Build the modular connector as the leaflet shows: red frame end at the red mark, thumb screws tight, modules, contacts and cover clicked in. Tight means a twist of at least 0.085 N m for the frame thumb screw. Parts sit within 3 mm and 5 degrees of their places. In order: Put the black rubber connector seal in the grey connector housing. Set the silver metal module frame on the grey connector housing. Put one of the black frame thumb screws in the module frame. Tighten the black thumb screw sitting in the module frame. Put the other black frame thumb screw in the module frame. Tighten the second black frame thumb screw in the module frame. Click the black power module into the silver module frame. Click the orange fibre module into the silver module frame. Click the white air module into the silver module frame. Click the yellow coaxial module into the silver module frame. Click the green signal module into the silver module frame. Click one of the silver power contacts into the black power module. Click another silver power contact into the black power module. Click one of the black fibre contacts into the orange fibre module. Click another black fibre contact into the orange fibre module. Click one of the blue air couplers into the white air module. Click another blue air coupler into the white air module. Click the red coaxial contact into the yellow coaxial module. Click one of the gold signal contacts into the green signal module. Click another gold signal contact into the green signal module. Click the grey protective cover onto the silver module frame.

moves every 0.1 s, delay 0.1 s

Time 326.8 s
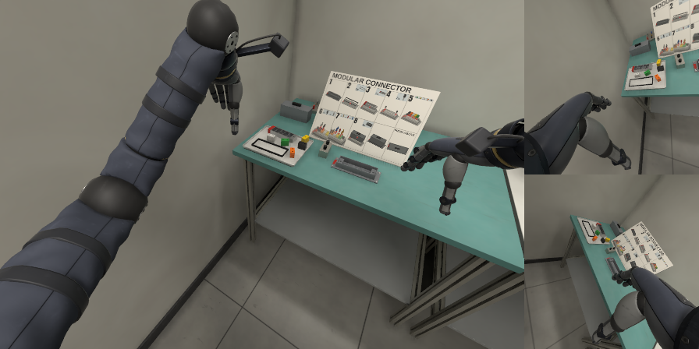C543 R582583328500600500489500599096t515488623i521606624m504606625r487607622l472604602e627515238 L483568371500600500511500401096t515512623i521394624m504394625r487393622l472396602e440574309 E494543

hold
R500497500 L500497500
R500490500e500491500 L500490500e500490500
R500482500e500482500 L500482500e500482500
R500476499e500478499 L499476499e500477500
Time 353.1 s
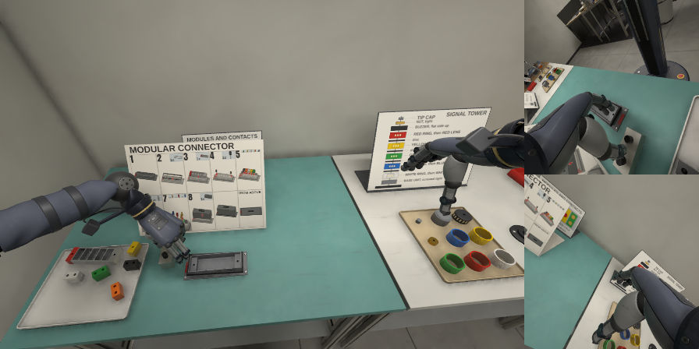C543 R582583328500600500489500599096t515488623i521606624m504606625r487607622l472604602e627515238 L434647326497600501408496540066t515494624i524413625m506413625r490459564l478461558e380576276 E494543

L462500502501466499500
L463500502501466499500r500501501
L463501502501466499500
L463502502501466499500r500501501
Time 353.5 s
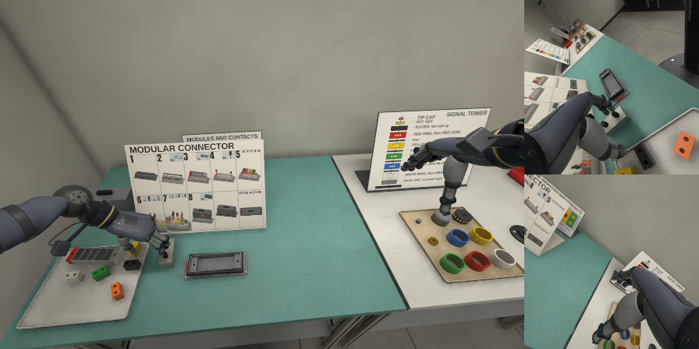C543 R582583328500600500489500599096t515488623i521606624m504606625r487607622l472604602e627515238 L416648327498600501401498483066t515494624i524413625m506413625r490459565l479461559e368572256 E494543

L462503502501466499500
L462504502501466500500
L463505502500466500500
L464506502500466499500e494489479
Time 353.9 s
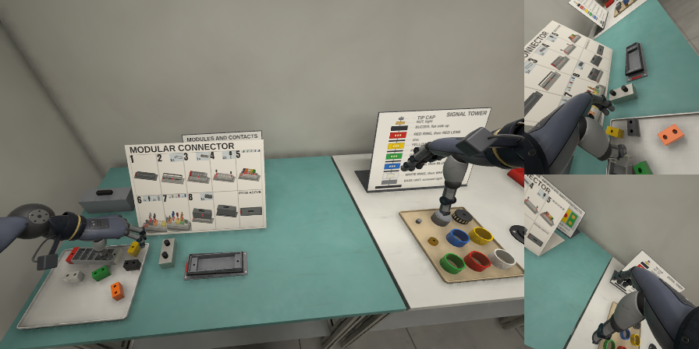C543 R582583328500600500489500599096t515488623i521606624m504606625r487607622l472604602e627515238 L402649328498600501419499442066t515494624i524413625m506413625r490460566l479461559e365570247 E494543

L464506503501465500500
L463506503501465500500
L464508502500466499500
L465509502500467499500
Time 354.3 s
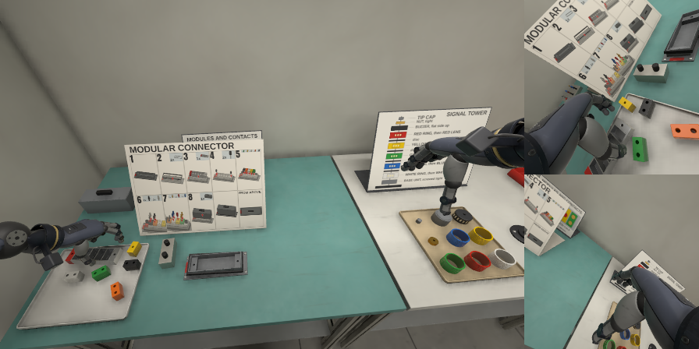C543 R582582328500600500489500599096t515488623i521606624m504606625r487607622l472604602e627515238 L384652329500600500464500407066t515494624i524413625m506413625r490460566l479461559e363566238 E494543

L469508502500471500500
L476506501500477500500
L485504501500485501500
L493502500500492501500
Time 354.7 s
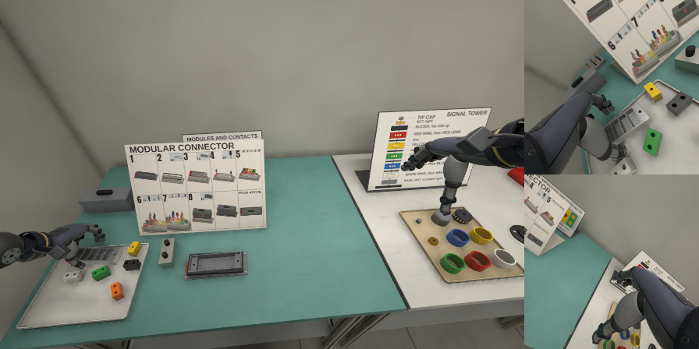C543 R582582328500600500489500599096t515488623i521606624m504606625r487607622l472604602e627515238 L373655329500600500498500400066t515494624i524413625m506413625r490460566l479461559e363566237 E494543

L498501500
hold
hold
hold
L501505501500501500500t500495500i500506500m500505500
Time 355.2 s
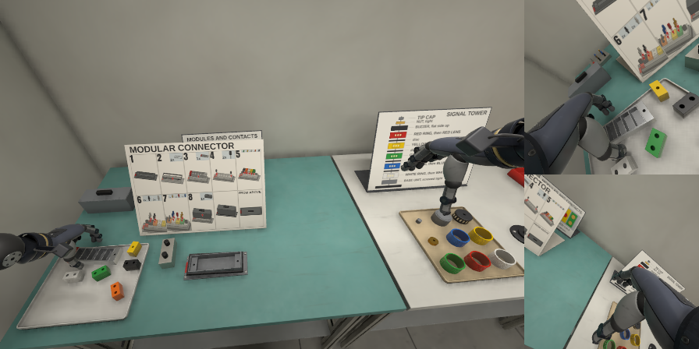C543 R582582328500600500489500599096t515488623i521606624m504606625r487607622l472604602e627515238 L373655329500600500500500400066t515494624i524413625m506413625r490460566l479461559e363566237 E494543

L502510502
L502512501500501500500t500495500m500505500
L501510500t500496500i500502500m500502500
L500505500t501485499i499507500m500507499r500500498l500500498
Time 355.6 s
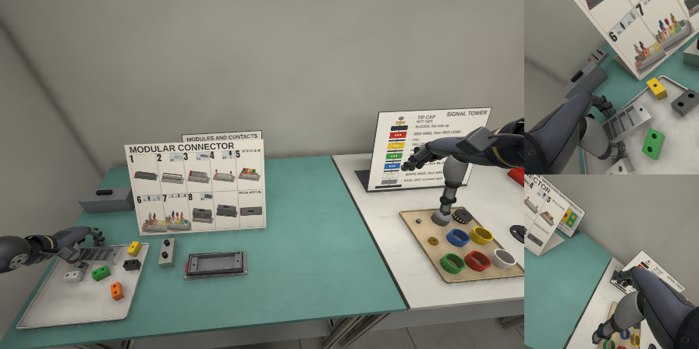C543 R582582328500600500489500599096t515488623i521606624m504606625r487607622l472604602e627515237 L373659330500600500499500400055t515488624i524419625m506419625r490460566l479461559e363568239 E494543

Lt500497500i500502500m500502500r500499500l500500501
L500500500t500503500i500498500m500499500r500500501l500500501
Lt499507500r500500501
Lt500496500i500505500m500504500
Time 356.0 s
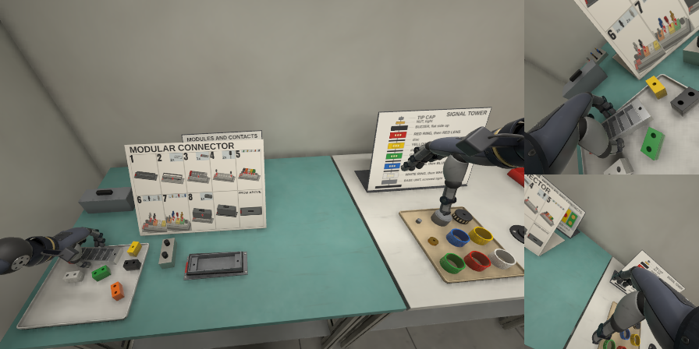C543 R582582328500600500489500599096t515488623i521606624m504606625r487607622l472604602e627515238 L373660330500600500499500400052t515486624i523420625m506420625r490460566l479461560e363568239 E494543

Lt500495500i500505500m500504500
Lt500495500i500505500m500504500
Lt500496500i500505500m500504500
Lt500496500i501500500m500504500
Lt500493499i500503500
L500499500t502475494i499512498m500510497r500500497l500500498
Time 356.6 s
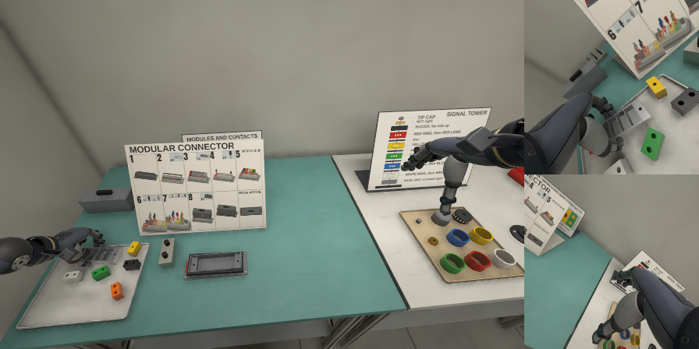C543 R582582328500600500489500599096t515488623i521606624m504606625r487607622l472604602e627515238 L373660330500600500499500400041t515481625i524425625m506425625r490460566l479461560e363568239 E494543

L500494500t504460486i498520495m499518494l501500497
L500488500t504460485i498521494m499519493r500500497
L500484500t504463486m499520493r500500497l501499497
L500482500t503467489i498519495m500518494r500500497
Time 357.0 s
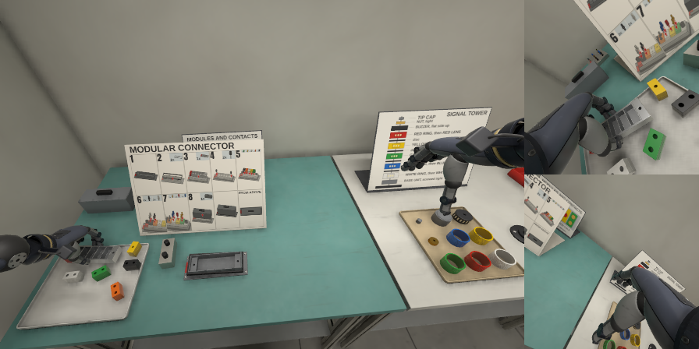C543 R582582328500600500489500599096t515488623i521606624m504606625r487607622l472604602e627515237 L373656330500600500499500400038t515479624i524426625m506426625r490460562l479460556e363567237 E494543

L500487500t503472492i498516497m500515496r500500497l500500498
L500493500t502477494i498513498m500512497r500500497l500500498
Lt501483496i499510498m499509498l500500498
Lt501487497i499508498m499507498r500499497l500499498
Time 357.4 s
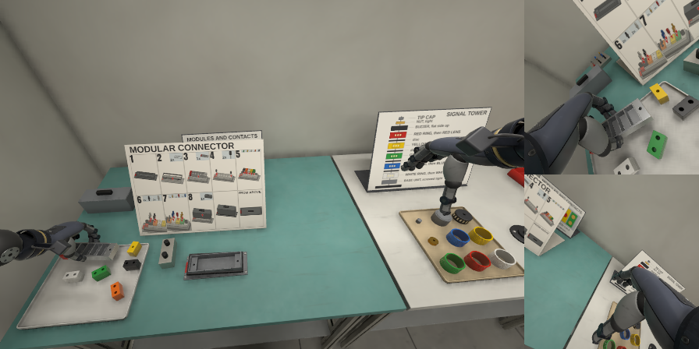C543 R582582328500600500489500599096t515488623i521606624m504606625r487607622l472604602e627515237 L373652330500600500499500400039t515479624i524426626m507426625r490460559l479460553e363566236 E494543

Lt501490498i499506498m500506498l500499498
Li499507499
L503498500t501483497i499509499m500508498r499498499l500499499
L516494499499500500500t502474493i499514497m499512496
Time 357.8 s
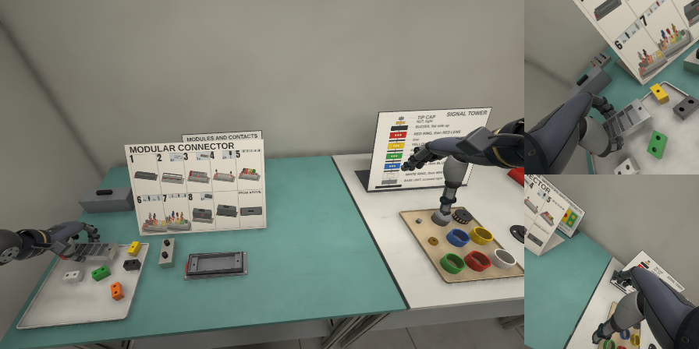C543 R582582328500600500489500599096t515488623i521606624m504606625r487607622l472604602e627515238 L373652330500600500499500400040t515481624i523426625m507426625r490459557l478459551e363566236 E494543

L531489498499499500500t502471492i499515497m499513496
L543486498t502473493i499514497
L550485497499498501500t502474493
L553487497t503475494i498513498m500512497e502501513
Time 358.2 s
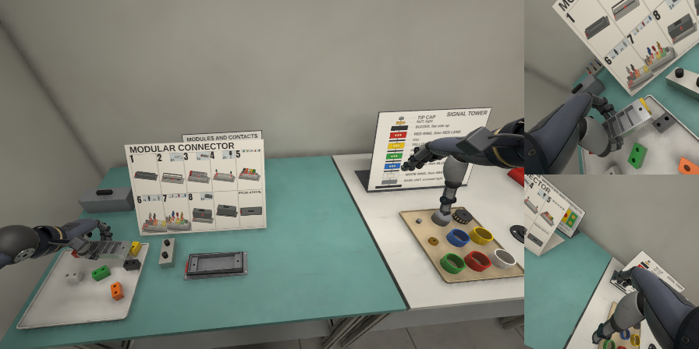C543 R582582328500600500489500599096t515488623i521606624m504606625r487607622l472604602e627515238 L390647329499600499501499400038t515480624i524427625m506427625r490457556l478458551e363566237 E494543

L553489497498499500500t502477494i499512497m500511497
L553492497498498500500t502478495i499511498m500510497
L553495497t502480496i499510498m500509498
L553497497499499500500t502481496i499509498
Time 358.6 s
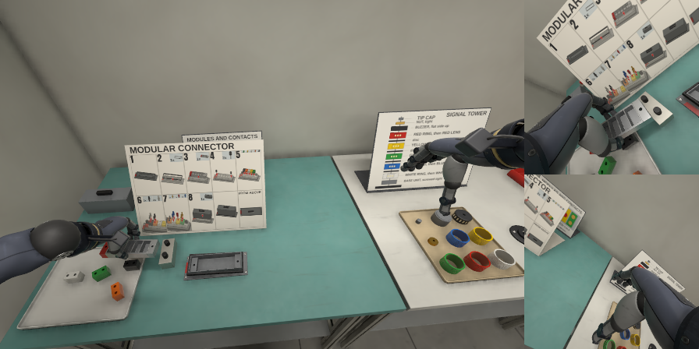C543 R582583328500600500489500599096t515488623i521606624m504606625r487607622l472604602e627515238 L413644328499600497503497400039t515480624i524427626m507427625r490457556l478458551e365569246 E494543

L554499496499499500500t502482496m499508497e513513535
L554501497499498501500t502483496m499508497
L554502497498498501500
L554504497t502480496i499510498m500509498
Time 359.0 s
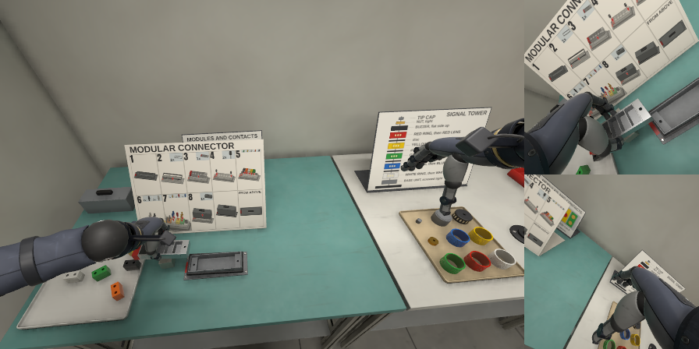C543 R582582328500600500489500599096t515488623i521606624m504606625r487607622l472604602e627515238 L436644327498600495506495400039t516481624i524427625m506427625r490457556l478458551e372576262 E494543

L553505497499499500500t502476494i499512498m500510497
L553507496499499501500t502474493i498513497m500511496e534520540
L551509496499499501500e537518538
L539511498499499500500t502476494m499511497
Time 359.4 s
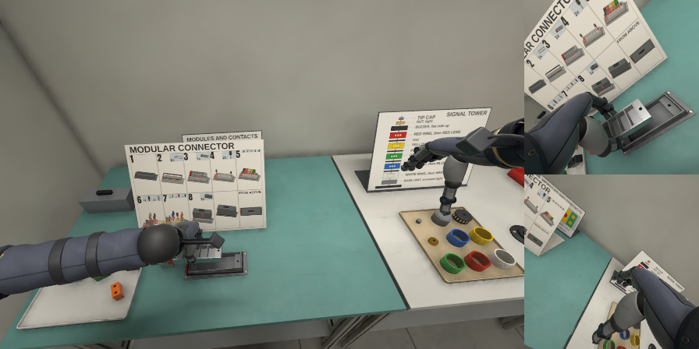C543 R582583328500600500489500599096t515488623i521606624m504606625r487607622l472604602e627515238 L459647325497600494507494400038t516480624i523427625m507427625r490457556l478458551e386585279 E494543

L525513498499499500500
L512510499
L505505499t501477495i499512498m500510497
hold
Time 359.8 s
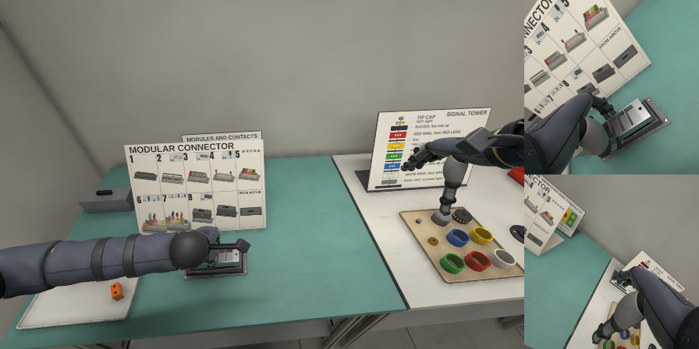C543 R582583328500600500489500599096t515488623i521606624m504606625r487607622l472604602e627515238 L466651325497600493508493401039t516480624i523427625m506427625r490457556l478458551e392589283 E494543

Lt501478495i499511498
Lt501479495m500509497
Lt501481496i499510498
Lt501482496m500508498
L499501500500500499500i500509498
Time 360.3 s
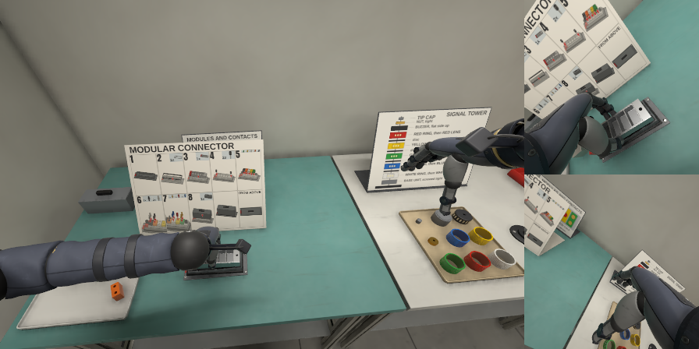C543 R582583328500600500489500599096t515488623i521606624m504606625r487607622l472604602e627515237 L466651325497600493508493401039t515480625i523427626m506427625r490457556l478458551e392589283 E494543

L498504500500500498500
L499505499500500498500i499509498
L500504500
L501502502
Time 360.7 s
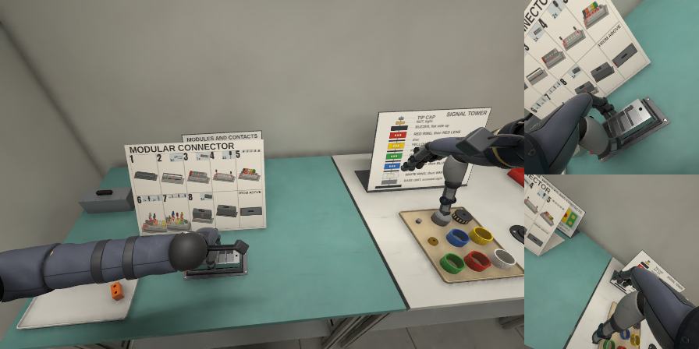C543 R582583328500600500489500599096t515488623i521606624m504606625r487607622l472604602e627515238 L466653325499600493508493401039t515480624i524427626m507426625r490457556l478458551e391590281 E494543

L503501503t501481496i499510498m499509497
L502502500504500499500
L501504498508500498500
L500504497507500498500t502478495i499510498m500509498
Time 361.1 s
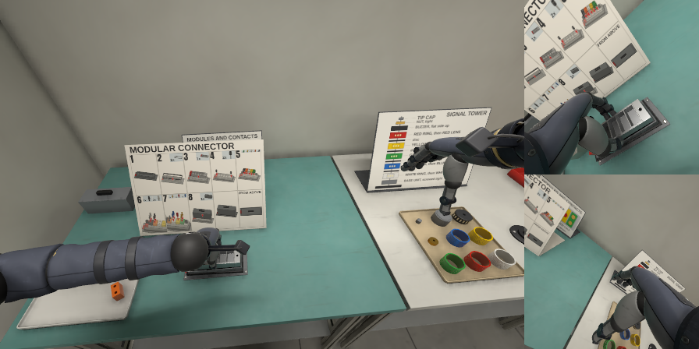C543 R582583328500600500489500599096t515488623i521606624m504606625r487607622l472604602e627515238 L466654325500600497508497400039t515481625i523427625m506427625r490457556l478458551e391592280 E494543

L499504498t502477495
L499504499i499511498
L500504499m500510497
hold
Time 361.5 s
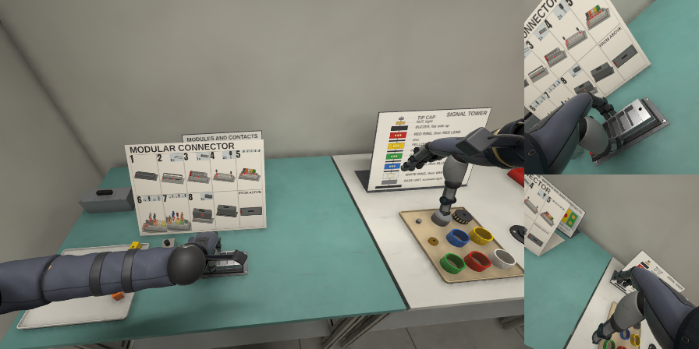C543 R582583328500600500489500599096t515488623i521606624m504606625r487607622l472604602e627515237 L466656325501600501508501400039t515480625i523427626m506427625r490457556l478458551e390593279 E494543

Lt502480495i499510498m500509497
hold
Lt502481496
Lt501485497i500508498m500507498
Lt500495500i500503500m500502500
L499498500t500501500i500499500m500499500
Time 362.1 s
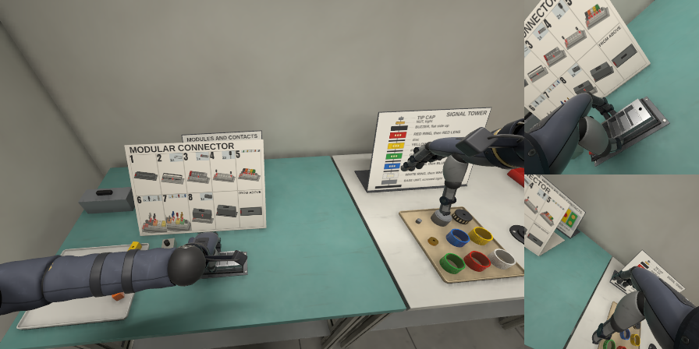C543 R582583328500600500489500599096t515488623i521606624m504606625r487607622l472604602e627515238 L466656325501600501508501400040t515481624i524426625m506426625r490457556l478458551e390593279 E494543

L498487500t500502500i500498500m500498500e497492502
L494475500500499500500t500503500i500497500m500497500e492485502
L479474502500498500500t500504500i500496500m500496500e482480492
L462482503499497500500t500504500i500496500m500496500r500501504l500500503e473479480
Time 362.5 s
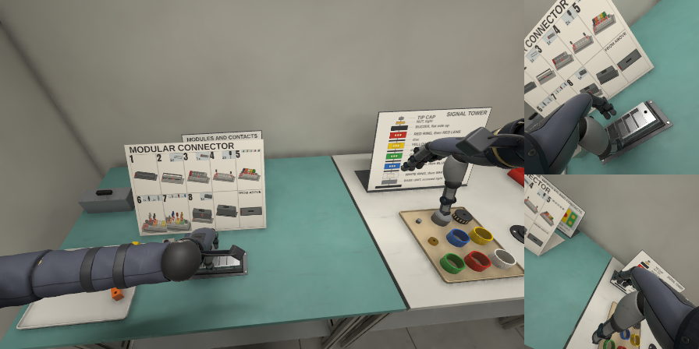C543 R582583328500600500489500599096t515488623i521606624m504606625r487607622l472604602e627515237 L462648325501600501509501400047t515484625i524423626m506423625r490457556l478458551e386588278 E494543

L452490503499497500500l500501504e470479472
L450496503500497501500t500501500r500502507l501503504e471481469
L451502504500497501500l501502504
L455506504500497500500r500501505l500500503
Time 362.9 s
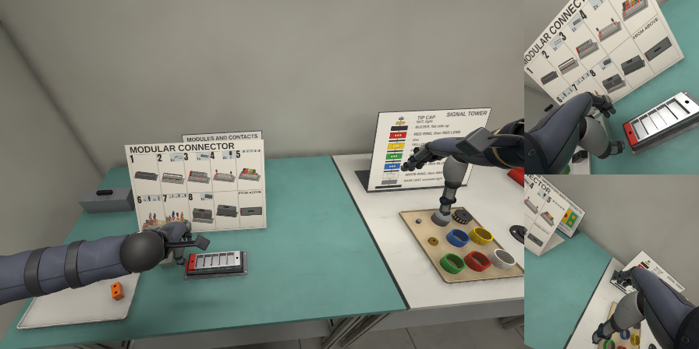C543 R582583328500600500489500599096t515488623i521606624m504606625r487607622l472604602e627515238 L441646327500600500514500401052t515487625i524420626m506420625r490460563l479461556e374580265 E494543

L465506502500497500500r500500502l500500503
L476505501r500500502
L487503501
L494502501500499500500
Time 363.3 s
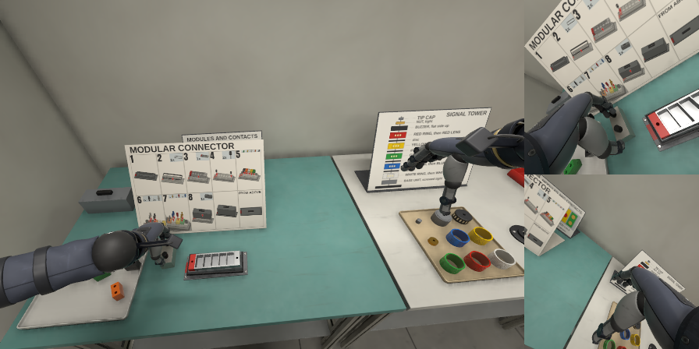C543 R582583328500600500489500599096t515488623i521606624m504606625r487607622l472604602e627515238 L430649327501600500517500401052t515487625i524420626m506420625r490460566l478461559e370577258 E494543

hold
hold
hold
L500500500t500491500i500509500m500508500
L500502500t500488500i500512500m500512500
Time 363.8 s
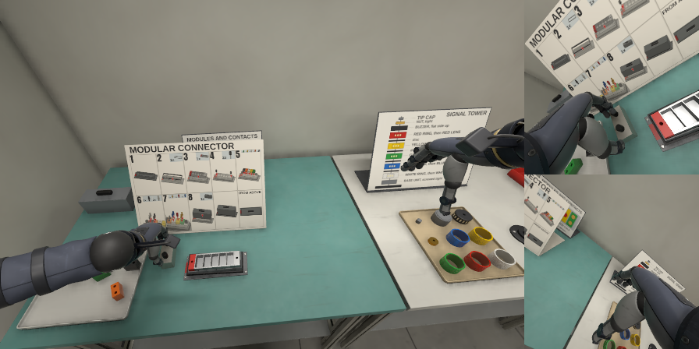C543 R582583328500600500489500599096t515488623i521606624m504606625r487607622l472604602e627515238 L429649327500600500517500402051t515486625i524421626m506420625r490460566l478461559e370577257 E494543

L500507500t500488500i500511500m500512500
L500510500t500496500m500505500
L500511500i500502500
L500510500t501493498i500504499m500504499r500500499
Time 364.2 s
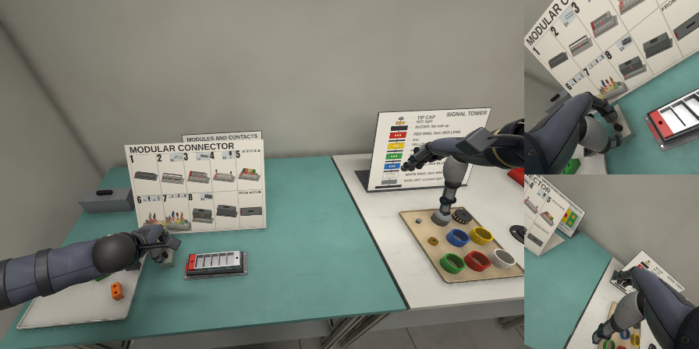C543 R582583328500600500489500599096t515488623i521606624m504606625r487607622l472604602e627515238 L429652327500600500518500402027t515475625i524433626m506433625r490460566l478461559e370579258 E494543

L500506499t500498500i500501500m500501500r501500500
Lr501500500
L500501500r500500501
Li500499500r499500500
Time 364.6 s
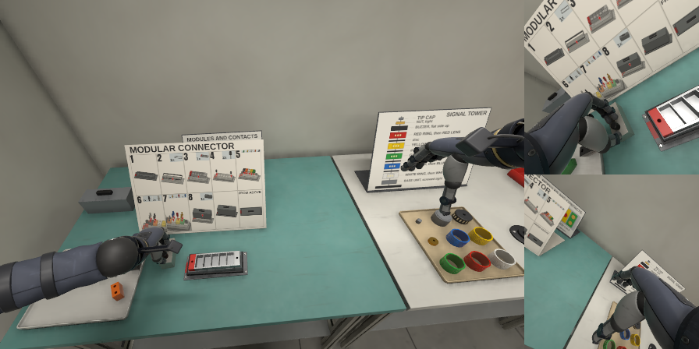C543 R582583328500600500489500599096t515488623i521606624m504606625r487607622l472604602e627515238 L429654327500600500518500402024t515473625i524434626m506435625r490460566l478461559e371580258 E494543

Lt500495500i500505500m500503500
Lt500494500i500506500m500504500
Lt500494500i500506500m500505500
Lt500494500i500506500m500505500
Lt500495500i500506500m500505500
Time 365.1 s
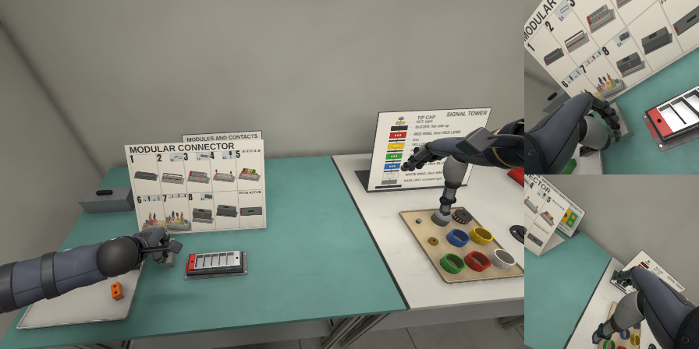C543 R582583328500600500489500599096t515488623i521606624m504606625r487607622l472604602e627515238 L429654327500600500517500402012t515467625i524440626m506439625r490460566l478461559e371580258 E494543

Lt500494499i500507499m500505500
L500499500t500500499i500501499m500505500
L500496500t501494498i499503499m500501499
L500492500t501487496i498505498m500503498r500499498l501500498
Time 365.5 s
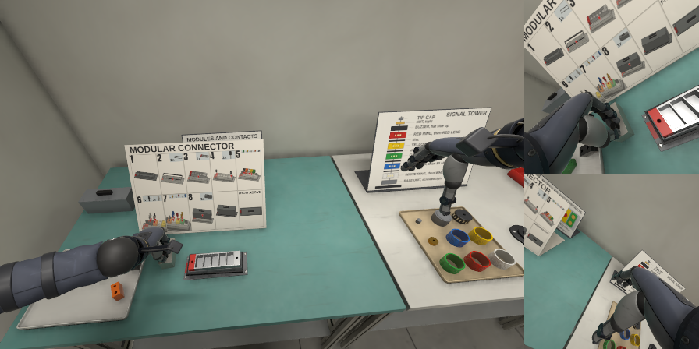C543 R582583328500600500489500599096t515488623i521606624m504606625r487607622l472604602e627515238 L429654327500600500517500402008t515466625i524444626m506444626r490460566l478461559e371579258 E494543

L500487500t501486496i498506498r500500497
L500484500t501488497i499507498m500504498r500500497l501499497
L500484500i499507498r500500497e498490501
L500487499499500501500t502490497r500500497l501500498
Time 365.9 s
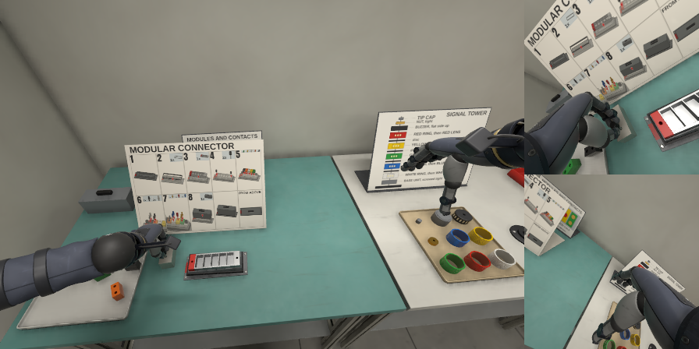C543 R582583328500600500489500599096t515488623i521606624m504606625r487607622l472604602e627515238 L429648327500600501517500402005t515463625i524444626m507442625r490460563l479460556e370577257 E494543

L500491500m499505497r500500497l500500498
L500496500
Lt502489496r500499497l500500498
hold
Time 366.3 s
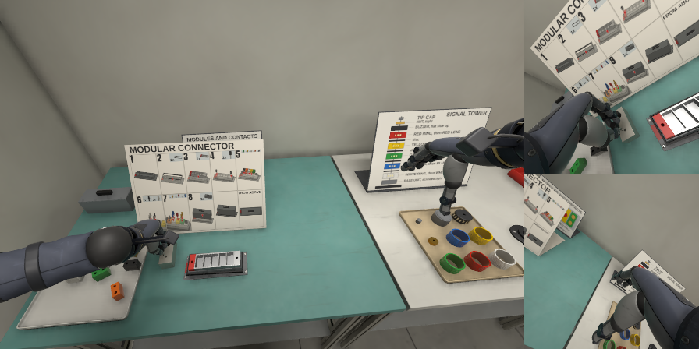C543 R582583328500600500489500599096t515488623i521606624m504606625r487607622l472604602e627515238 L429645327500600500517500402005t515464625i524444626m506443625r490460560l479460554e369575258 E494543

Lt502488496m500505498r500499497l500499498
Li498507497
L501498500500501500500r500499498
L508491498500508499500t502487496l500499499
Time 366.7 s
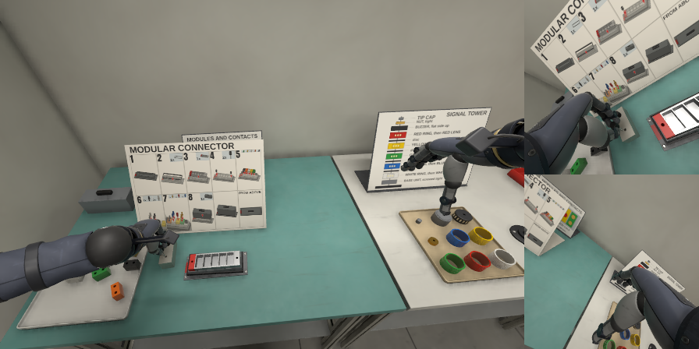C543 R582583328500600500489500599096t515488623i521606624m504606625r487607622l472604602e627515238 L429645327500600500517500402005t515463624i524444626m506443625r490459557l478459552e369575258 E494543

L516485497500515498500m500506498r500498499
L524487495500522498500
L528493494499527498500i498508497m500506497
L530498493499529498500
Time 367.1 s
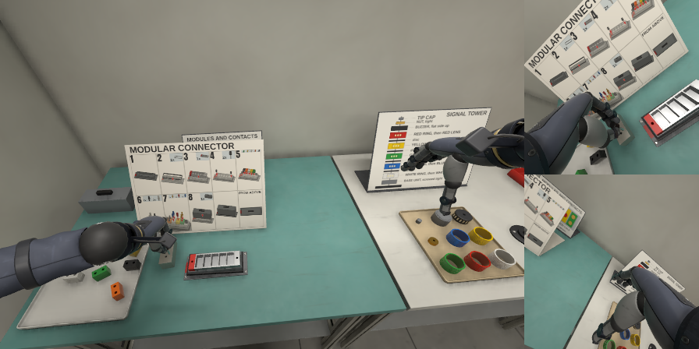C543 R582583328500600500489500599096t515488623i521606624m504606625r487607622l472604602e627515238 L437640326501600499492499400005t515463624i524444626m506443625r490457556l478458551e369573258 E494543

L529502494500528497500t502485495m499507497
L523508495500522497500
L516511497500515498500
L509509498500508499500
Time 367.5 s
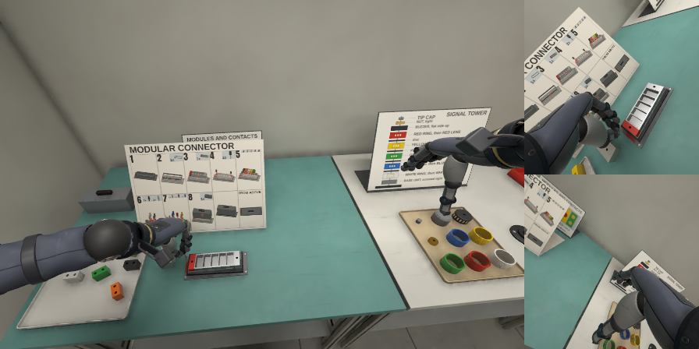C543 R582583328500600500489500599096t515488623i521606624m504606625r487607622l472604602e627515238 L448642323504600498457500410005t515463624i524444626m506443625r490457556l478458551e370573260 E494543

L504505499500503499500e501499503
hold
hold
L500500500500500500500
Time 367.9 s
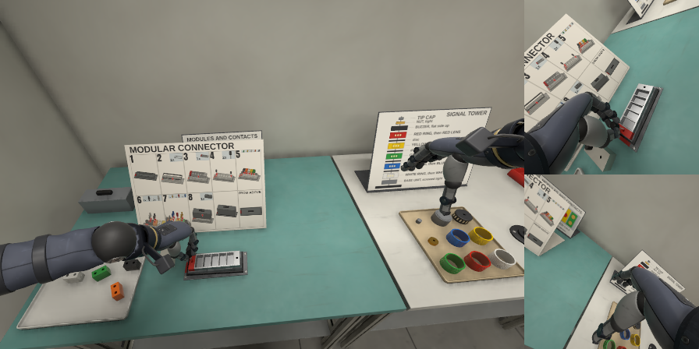C543 R582583328500600500489500599096t515488623i521606624m504606625r487607622l472604602e627515238 L450644323505600497452500412005t515463624i524444626m506443625r490457556l478458551e371573261 E494543

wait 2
L499501499501500500500
L499503498502500501500
L499504499502500501500
L500504500
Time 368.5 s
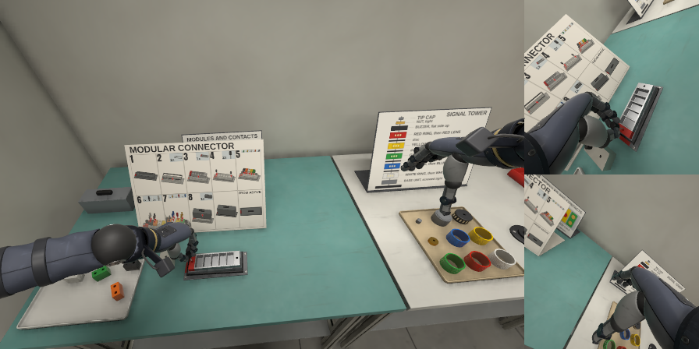C543 R582583328500600500489500599096t515488623i521606624m504606625r487607622l472604602e627515238 L450645323504600499452501412005t515463624i524444626m506443625r490457556l478458551e370574261 E494543

L500504500
hold
hold
L499499500
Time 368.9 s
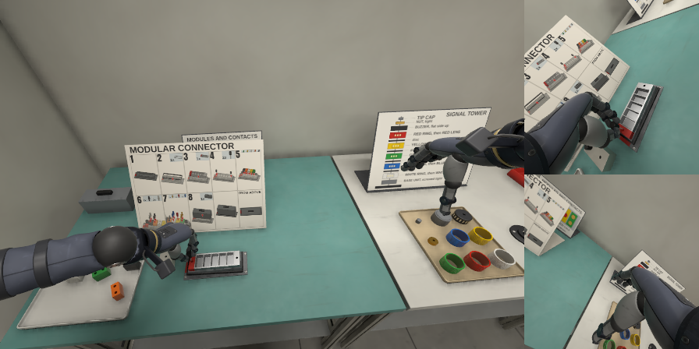C543 R582583328500600500489500599096t515488623i521606624m504606625r487607622l472604602e627515238 L450645323504600500452502412004t515463624i524444626m506443625r490457556l478458551e370574261 E494543

L499495500
L500494500
hold
L500498499
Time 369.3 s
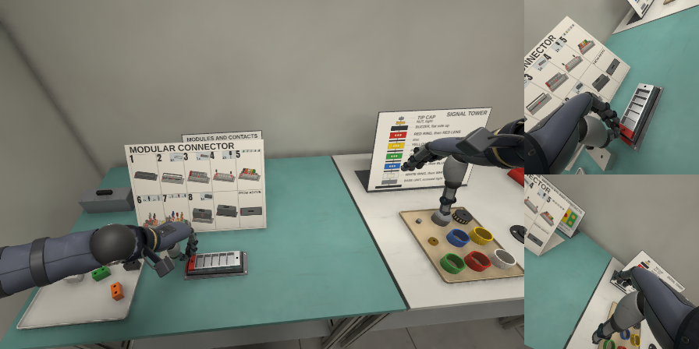C543 R582583328500600500489500599096t515488623i521606624m504606625r487607622l472604602e627515238 L450644323504600500452502412005t515463624i524444626m506443625r490457556l478458551e370573260 E494543

L500499500
hold
hold
L500503500502500500500
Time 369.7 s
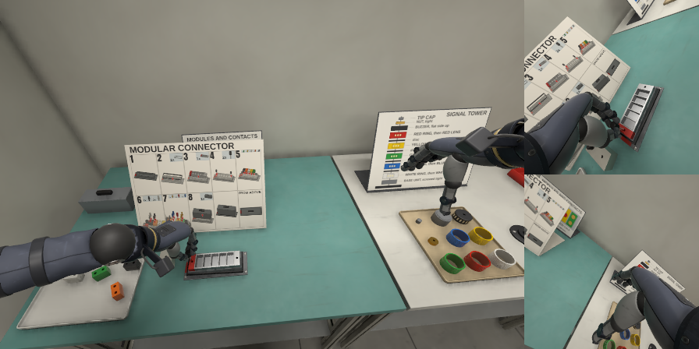C543 R582583328500600500489500599096t515488623i521606624m504606625r487607622l472604602e627515238 L450643323504600500452501412005t515463624i524444626m506443625r490457556l478458551e370573260 E494543

L501505499504500501500
L501506499
L500505499
L500504500
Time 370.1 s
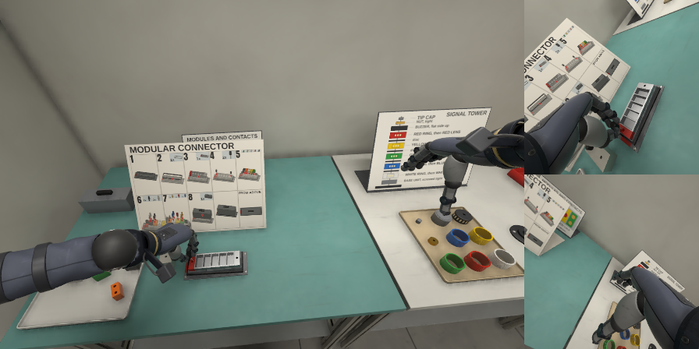C543 R582583328500600500489500599096t515488623i521606624m504606625r487607622l472604602e627515238 L450646323503600503452504412005t515463624i524444626m506443625r490457556l478458551e370575260 E494543

hold
hold
hold
L500506500
L500512501499500500500
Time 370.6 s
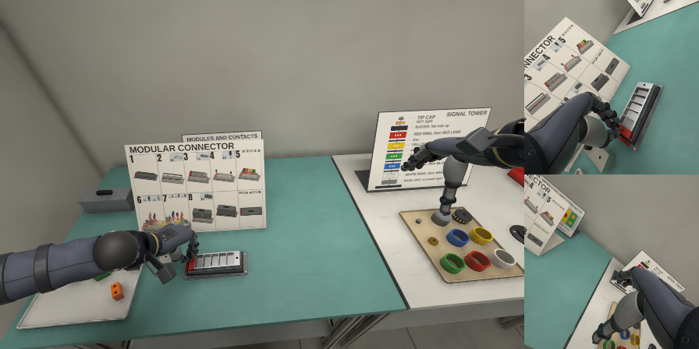C543 R582583328500600500489500599096t515488623i521606624m504606625r487607622l472604602e627515238 L450646323503600503452504412005t515463624i524444626m506443625r490457556l478458551e371576260 E494543

L499512501
L499509500
L500507500
L500505500
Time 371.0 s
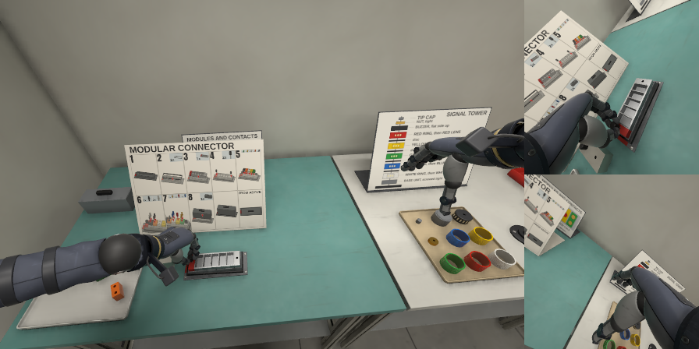C543 R582583328500600500489500599096t515488623i521606624m504606625r487607622l472604602e627515237 L450651323503600502452503412005t515463624i524444626m506443625r490457556l478458551e371578261 E494543

L500503500t503486495i498509497m500507496
hold
hold
L500501501499508502500
